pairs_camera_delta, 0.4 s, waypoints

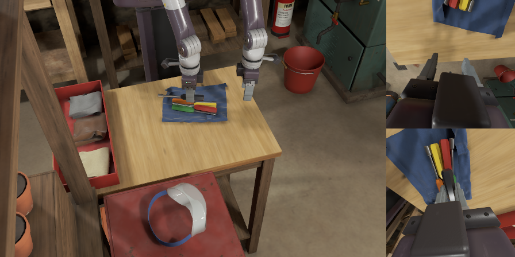R -9 -118 1462, 2 67 74, -10 74 -66, 22. L 194 -136 1447, -3 69 72, 1 -72 69, 60. Base. Camera 1874, -3 -68 -74

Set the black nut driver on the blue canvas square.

R: position x=+32 y=-5 z=+9 rotation rx=+0.1 ry=-1.2 rz=-2.1 grip=-22 | L: position x=+2 y=-3 z=+0 rotation rx=-0.1 ry=-0.1 rz=+0.1 grip=-1 | base forward=+0 left=+0 turn_left=+0.0
